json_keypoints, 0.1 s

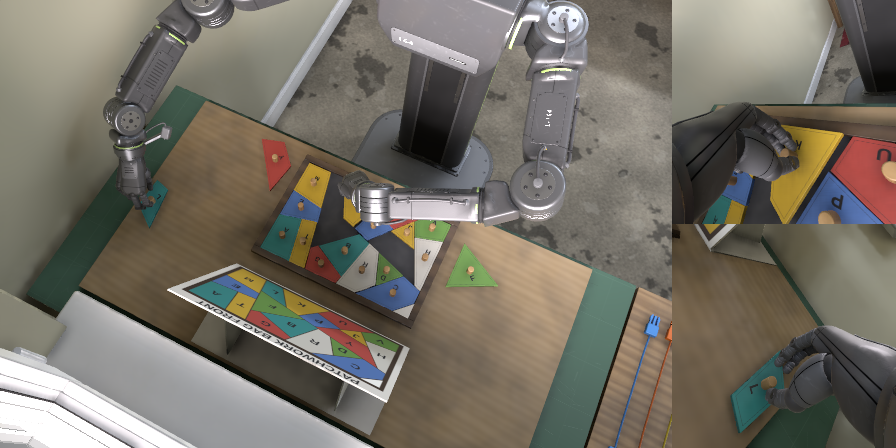R 615 -463 53, 0 0 -100, 91 40 0, 26, tips 12 20 104, 20 58 105, 6 59 105, -8 34 55, -18 33 50. L 404 -30 53, 0 0 -100, 63 77 0, 6, tips 13 -29 104, 20 -46 105, 5 -50 105, -8 -31 52, -18 -33 46. Base. Camera 933 196 1280, -33 -18 -92, -45 89 -1
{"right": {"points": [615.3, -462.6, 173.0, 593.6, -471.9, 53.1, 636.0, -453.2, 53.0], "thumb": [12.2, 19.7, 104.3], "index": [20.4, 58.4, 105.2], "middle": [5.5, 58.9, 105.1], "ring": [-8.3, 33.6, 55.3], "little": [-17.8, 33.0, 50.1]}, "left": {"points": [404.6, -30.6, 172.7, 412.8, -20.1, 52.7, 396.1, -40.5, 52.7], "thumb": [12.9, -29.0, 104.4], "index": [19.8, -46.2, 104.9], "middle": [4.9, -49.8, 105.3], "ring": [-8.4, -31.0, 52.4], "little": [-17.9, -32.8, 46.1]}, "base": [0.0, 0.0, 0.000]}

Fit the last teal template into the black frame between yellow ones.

{"right": {"points": [615.5, -462.2, 167.6, 595.4, -470.7, 47.7, 634.6, -453.4, 47.5], "thumb": [12.2, 22.7, 104.3], "index": [20.4, 56.4, 105.2], "middle": [5.5, 55.9, 105.1], "ring": [-8.4, 33.8, 55.3], "little": [-17.6, 33.0, 50.2]}, "left": {"points": [403.1, -27.5, 170.1, 409.4, -21.7, 50.0, 396.6, -37.1, 50.2], "thumb": [13.2, -36.1, 102.2], "index": [19.5, -44.6, 104.5], "middle": [4.6, -45.0, 103.2], "ring": [-8.5, -31.0, 52.6], "little": [-17.6, -32.9, 46.1]}, "base": [0.1, -0.1, 0.000]}
